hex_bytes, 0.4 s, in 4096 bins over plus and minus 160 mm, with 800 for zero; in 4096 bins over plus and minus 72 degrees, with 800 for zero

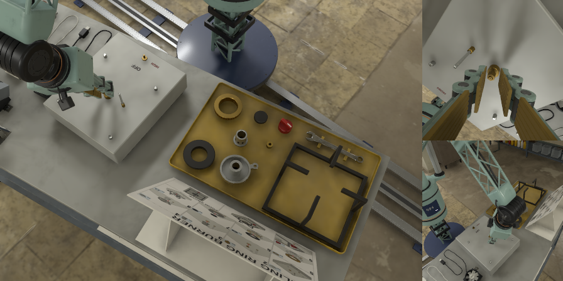R -273 923 583, 20 92 35, -98 21 0, 24. Camera 1833, 2 90 43, 100 -2 0

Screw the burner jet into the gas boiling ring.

7C97D07F66E88D9499DD8
